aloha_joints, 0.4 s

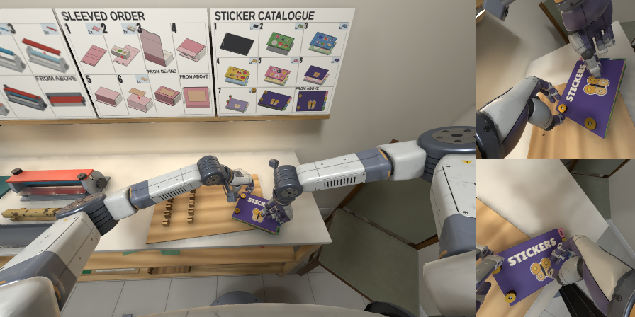R joints 90 42 -118 123 73 -69 167, 394 -122 50, -7 56 -82, 11 -82 -57, 13, tips 15 33 124, 24 61 125, 6 60 125, -10 40 66, -21 39 59. L joints 54 27 -73 105 52 -57 10, 482 -39 64, 2 -4 -100, -46 88 -4, 30, tips 15 -24 124, 24 -69 126, 6 -69 125, -10 -40 66, -22 -40 59. Torso joints 729. Base. Head -3 45. Camera 129 -3 622, 70 -3 -71, -4 -100 0
[0.939, 0.474, -1.279, 1.826, 0.916, -1.001, 0.178, 0.31, 0.015, -0.024, 0.124, 0.024, -0.069, 0.126, 0.006, -0.069, 0.125, -0.010, -0.040, 0.066, -0.022, -0.040, 0.059, 1.577, 0.725, -2.064, 2.146, 1.280, -1.205, 2.921, 0.13, 0.015, 0.033, 0.124, 0.024, 0.061, 0.125, 0.006, 0.060, 0.125, -0.010, 0.040, 0.066, -0.021, 0.039, 0.059, 0.729, 0.000, 0.000, 0.000, -0.044, 0.794]

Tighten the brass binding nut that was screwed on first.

[0.915, 0.470, -1.291, 1.799, 0.900, -0.971, 0.162, 0.17, 0.015, -0.031, 0.123, 0.023, -0.064, 0.125, 0.006, -0.067, 0.124, -0.010, -0.041, 0.065, -0.021, -0.039, 0.059, 1.564, 0.727, -2.068, 2.139, 1.273, -1.191, 2.916, 0.21, 0.015, 0.033, 0.124, 0.025, 0.066, 0.127, 0.006, 0.070, 0.129, -0.010, 0.040, 0.066, -0.021, 0.039, 0.059, 0.728, 0.000, 0.000, 0.000, -0.044, 0.794]
